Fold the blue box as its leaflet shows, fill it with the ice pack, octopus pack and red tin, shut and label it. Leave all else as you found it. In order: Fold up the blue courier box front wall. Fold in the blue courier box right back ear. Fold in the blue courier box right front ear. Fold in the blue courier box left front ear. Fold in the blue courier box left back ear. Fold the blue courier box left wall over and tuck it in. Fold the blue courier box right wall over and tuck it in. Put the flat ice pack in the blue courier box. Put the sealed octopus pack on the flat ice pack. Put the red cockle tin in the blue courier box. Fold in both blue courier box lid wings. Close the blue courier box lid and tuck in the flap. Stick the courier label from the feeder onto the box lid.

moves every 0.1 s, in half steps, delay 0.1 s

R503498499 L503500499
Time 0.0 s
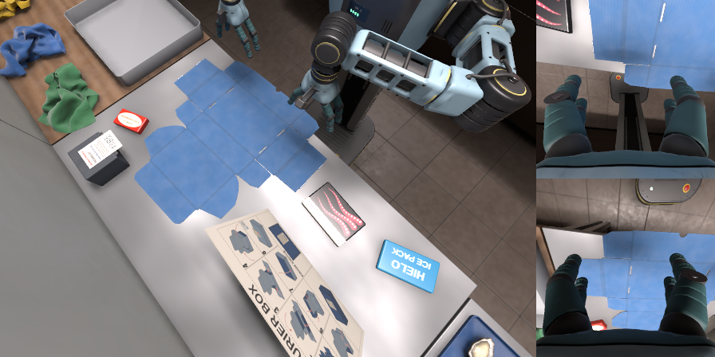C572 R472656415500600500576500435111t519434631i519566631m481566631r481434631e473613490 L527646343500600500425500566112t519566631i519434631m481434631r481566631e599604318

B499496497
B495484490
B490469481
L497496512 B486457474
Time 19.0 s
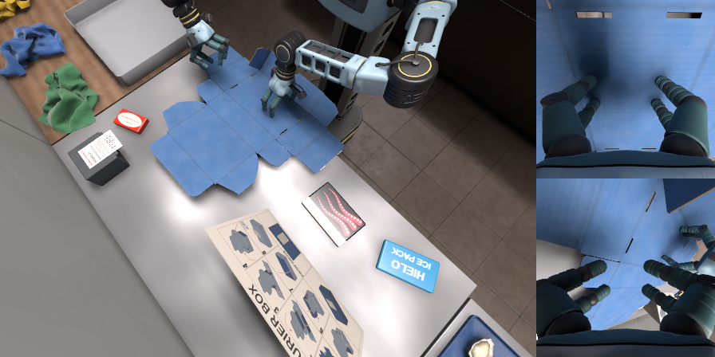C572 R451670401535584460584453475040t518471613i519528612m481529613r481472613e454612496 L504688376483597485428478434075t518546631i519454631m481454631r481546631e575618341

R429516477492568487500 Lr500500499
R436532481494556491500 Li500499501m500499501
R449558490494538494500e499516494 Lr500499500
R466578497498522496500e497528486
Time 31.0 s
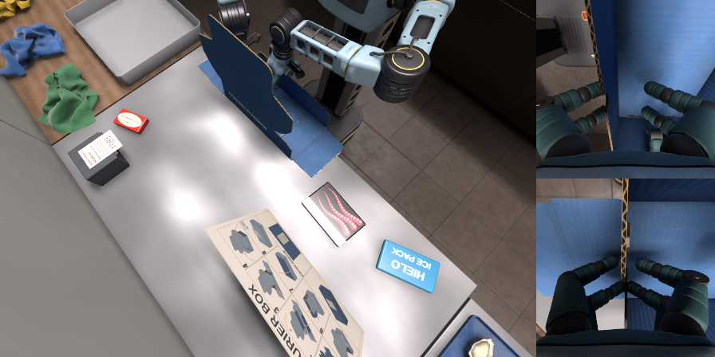C572 R473685404499600499568500427014t519487626i519517617m481507620r481493620e462594471 L505679394492599507426499432041t519528613i519471613m481471613r481529613e569616344

hold
hold
hold
L522504486
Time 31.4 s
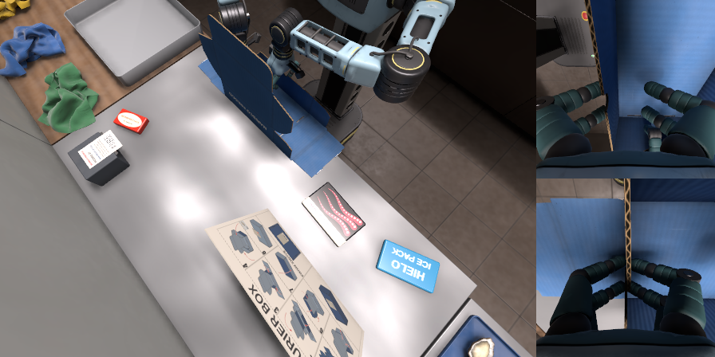C572 R473685404499600499568500427001t519494626i519512616m481507620r481493620e462594471 L505679394492599507426499432041t519528613i519471613m481471613r481529613e569616344

L547506469
L574508439499500497500
L590508416498500496500
L598506397494502494500e625494468
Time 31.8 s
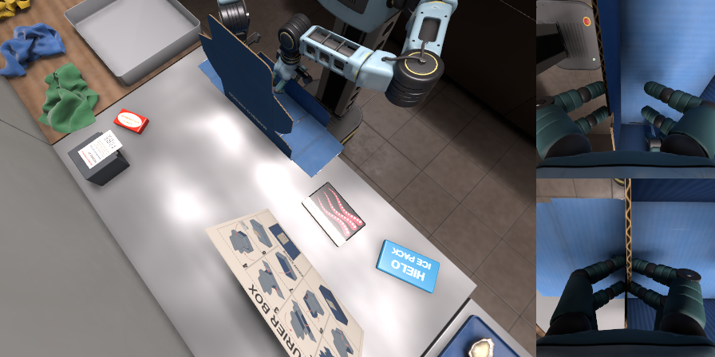C572 R473685404499600499568500427001t519494626i519512616m481507620r481493620e462594471 L514680386493599507426500432041t519528613i519471613m481472612r481529613e580616340

L600504386493502493500m500499501
L602504383491502492500
L603504381491502492500
L605506383491502492500
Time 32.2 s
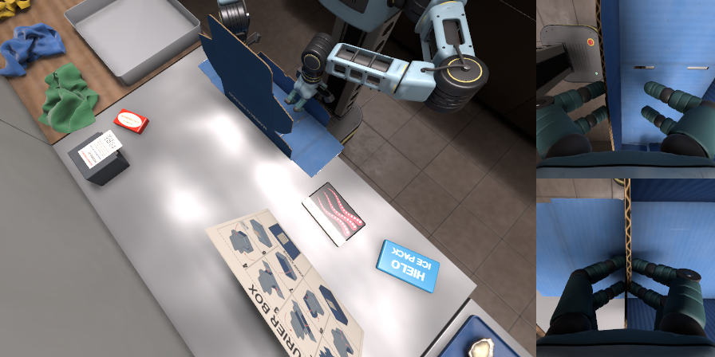C572 R473685404499600499568500427001t519494626i519512616m481507620r481493620e462594471 L529681368496600504426499433041t519528613i519471613m481471613r481529613e601616337

L594504385491502492500
L534500395
L465494412496500495500e469494496
L409494439e408488489
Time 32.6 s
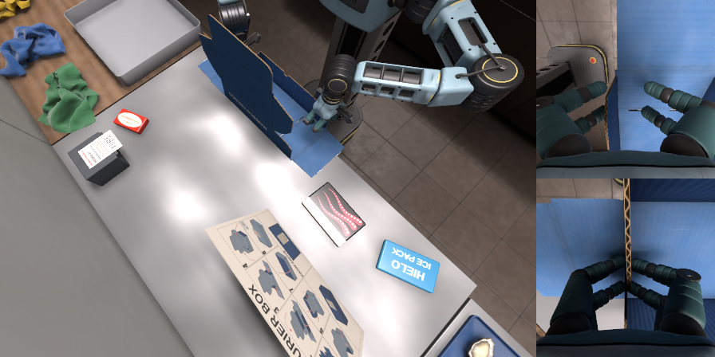C572 R473685404499600500568500426001t519494626i519512616m481507620r481493620e462594471 L538682351499600501425500434041t519528613i519471613m481471613r481529613e613617338

L383494470m500501499
L379496508
L387496540
L410498570500500500500
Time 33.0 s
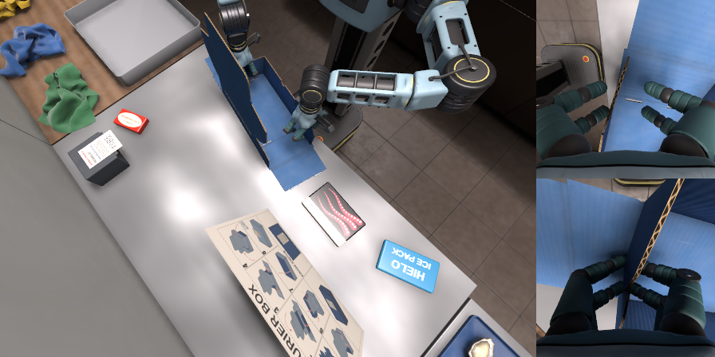C572 R473685404499600500568500426001t519494626i519512617m481507620r481493620e462594471 L520681349500600501425501434041t519528613i519471613m481471613r481529613e594615337

L437502588501500498500m500501499
L465504592503500495500
L488506583506500494500
L497504558m500501499
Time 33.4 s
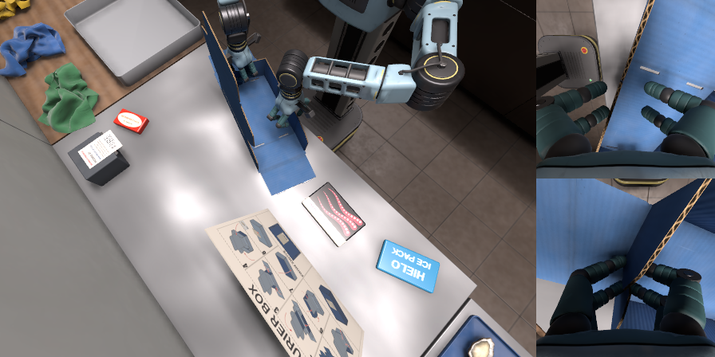C572 R473685404499600499568500426002t519494626i519513617m481507620r481493620e462594471 L512682362503600502425503434041t519528613i519471613m481472613r481529613e583616339

Ri500498499 L502502533
Lm500499500
hold
Lm500499501
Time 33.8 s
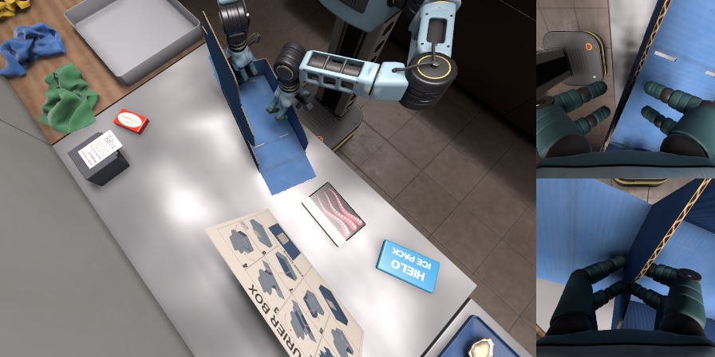C572 R473685404499600500568500426002t519494626i519512617m481507620r481493620e462594471 L512682366503600503425505434041t519528613i519471613m481472612r481529613e582616339

hold
Rt500502503i500495502
Rt500511498
hold
hold
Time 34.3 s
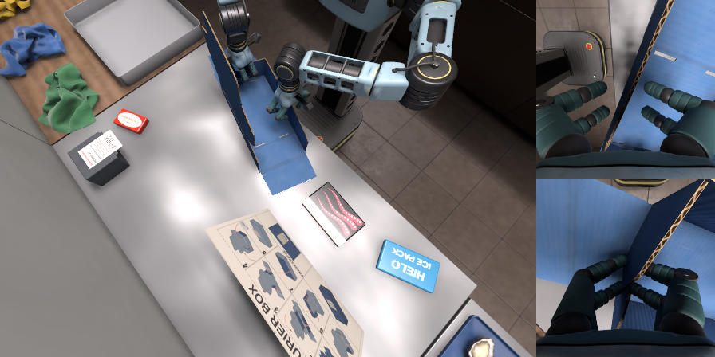C572 R473685404499600500568500426000t519497628i519512620m481507620r481493620e462594471 L512682366503600503425505434041t519528613i519471613m481471613r481529613e582616339

Rt500508496i500494498
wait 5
L509502487500510500500
R502510501 L518504473499522502500
L528506458498534503500
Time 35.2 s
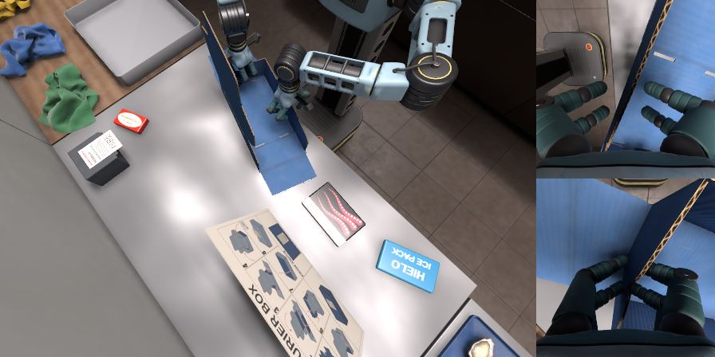C572 R473685404499600500568500426000t519497628i519512620m481507620r481493620e462594471 L513682364503600503422505437041t519528613i519471613m481471613r481529613e583616339

L533506450497542505500
L537506445497548505500
L538504443497548505500
L535504444498546503500e547496495
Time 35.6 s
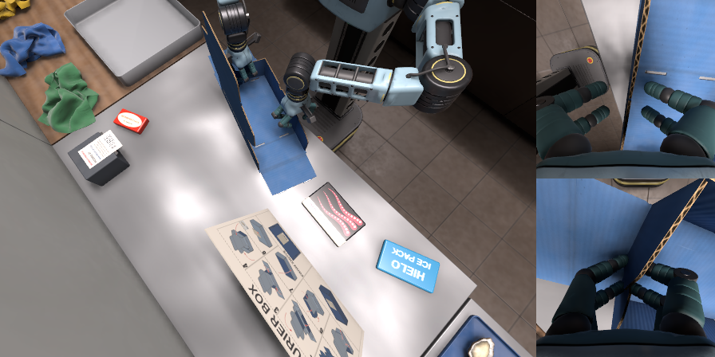C572 R473685404499600500568500426000t519497628i519512620m481507620r481493620e462594471 L518683356501600501409501458041t519528613i519471613m481471613r481529613e591617337

L532504452498540503500
L531502472497532501500
L532502495497524501500
L532500517498518499500
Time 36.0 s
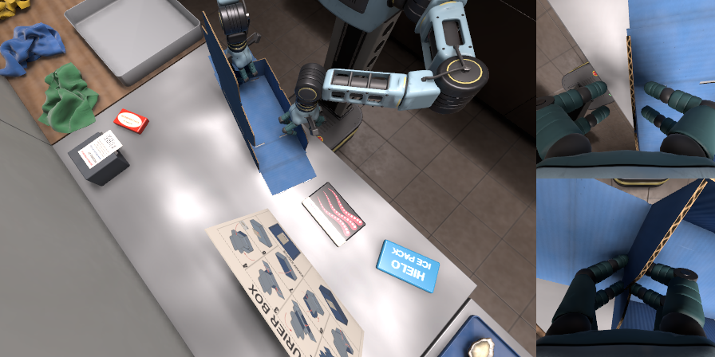C572 R473685404499600500568500426000t519497628i519512620m481507620r481493620e462594471 L523684350500600500403500476041t519528613i519471613m481471613r481529613e598616337

L533500529500512500500
L536500536500508500500
L538500537500508500500
L537500539
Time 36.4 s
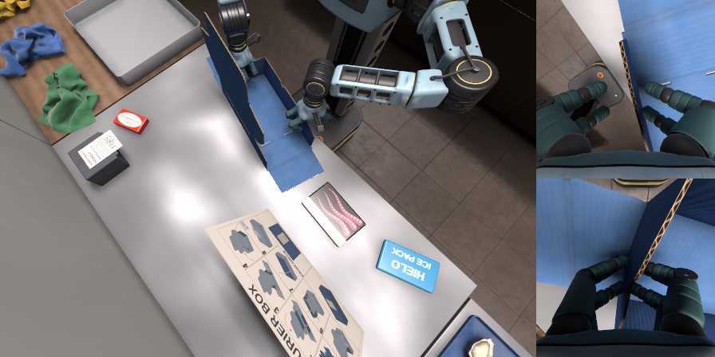C572 R473685404499600500568500426000t519497628i519512620m481507620r481493620e462594471 L529684355499600500402499482041t519528613i519471613m481471613r481529613e603617337

L533500541500506500500
L532500543501506498500r500499499
L532500543501508498500
L530500542501508498500
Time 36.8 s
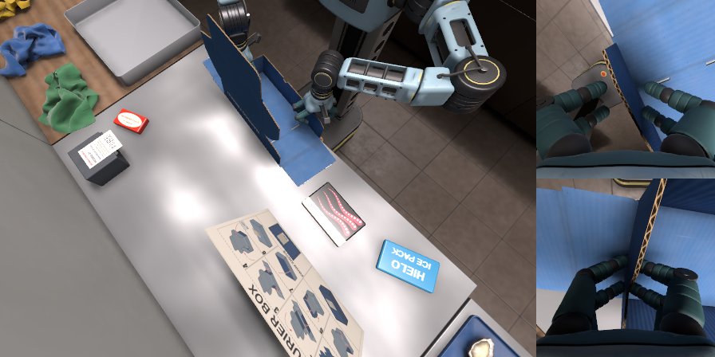C572 R473685404499600500568500427000t518498628i519512620m481507620r481493620e462594471 L534684361499600500401499485041t519528613i519471613m481471613r481529613e606617337

L528500541
L519500529500504500500
hold
R496510502 L504500508r500499499
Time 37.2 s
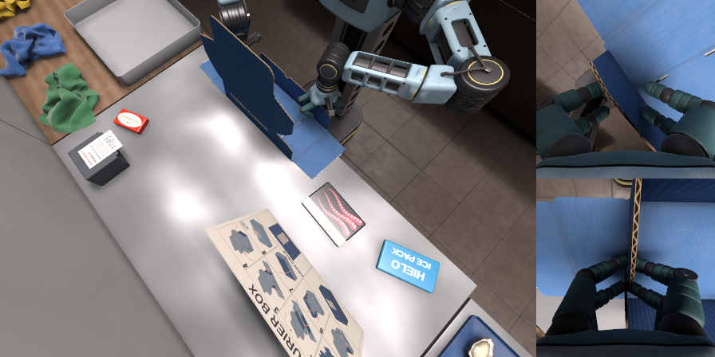C572 R473685404499600500568500427000t518498628i519512620m481507620r481494620e462594471 L538684366499600500401499488041t519528613i519471613m481471613r481529613e608617337

hold
hold
hold
L497500498500516500500
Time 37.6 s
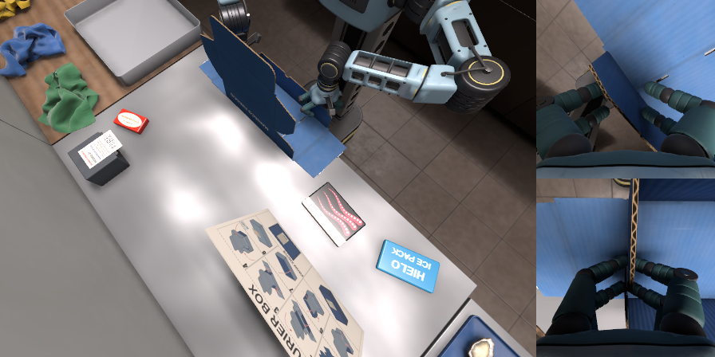C572 R473685404499600500568500427000t518498628i519512620m481507620r481494620e462594471 L538684366500600500401500488041t519528613i519471613m481471613r481529613e608617337

L494498494500532500500
L489498491500550500500
L487498487500564500500e490492501
L483498486500572500500
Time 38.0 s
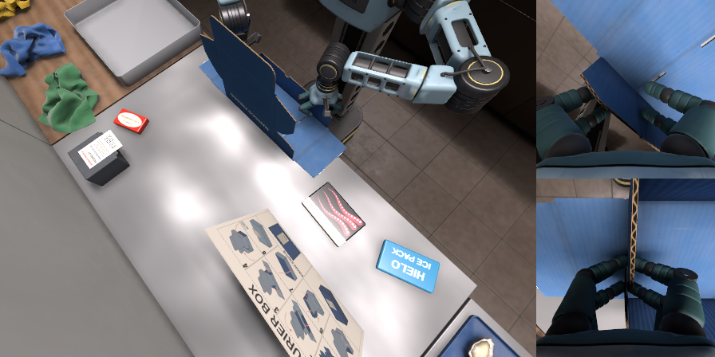C572 R473685404499600500568500427000t518498628i519512620m481507620r481494620e462594471 L537684365500600500401500510041t519528613i519471613m481471613r481529613e607617337

L479496488500578500500
L475496491500580500500
L473496494499580502500
L469496496499578502500
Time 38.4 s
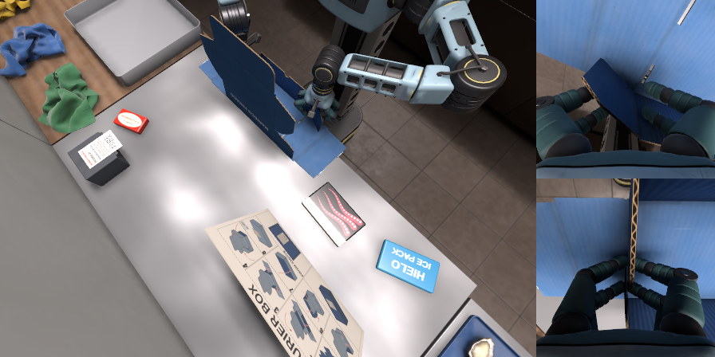C572 R473685404499600500568500427000t518498628i519512620m481507620r481494620e462594471 L533683363500600500414500550041t519528613i519471613m481471613r481529613e604616337

L468496498499576502500r500499499
L471496500500566500500r500499499
L476498501500552500500
L484498502500532500500
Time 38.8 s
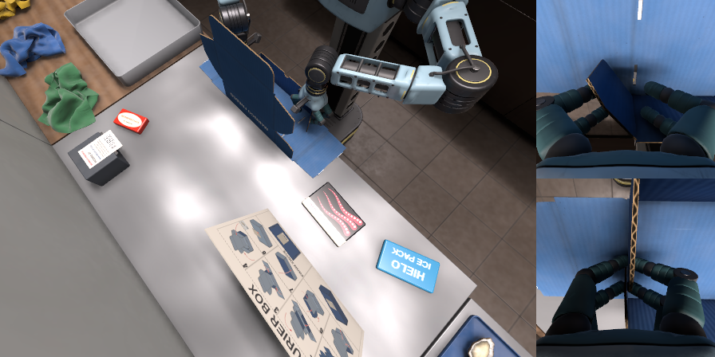C572 R473685404499600500568500427000t518498628i519512620m481507620r481494620e462594471 L529683362500600500438500579041t519528613i519471613m481471613r481528612e600616337

hold
L496498502r500500501
Lr500501501
hold
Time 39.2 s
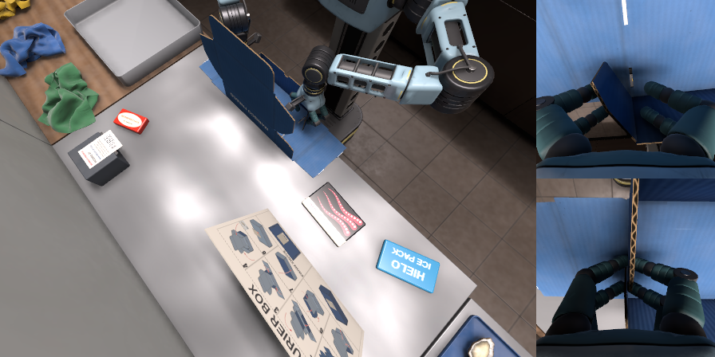C572 R473685404499600500568500427000t518498628i519512620m481507620r481494620e462594471 L528683362500600500444500583041t519528613i519471613m481471613r481528613e599616337

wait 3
Lr500501501
L498498503
hold
Lr500501500
hold
L499500502
hold
L498500499497500501500
L496498488493490507500
L493498471487478516500r500500499
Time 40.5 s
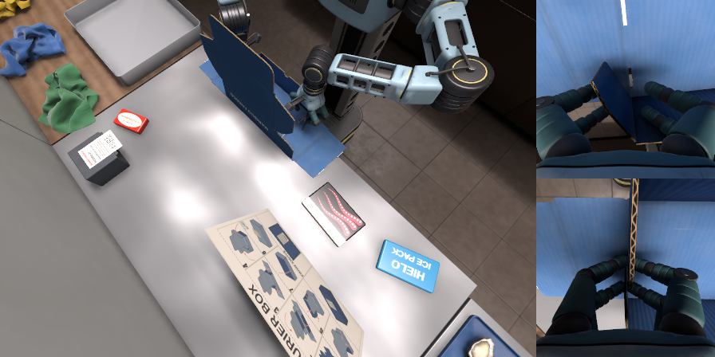C572 R473685404499600500568500427000t518498628i519512620m481507620r481494620e462594471 L528683362499600500444500583041t519528613i519471613m481471613r481529613e599616337

L490496454484466523500e533494501
L486496450482458527500
L470494466484452528500
L455492489487450527500
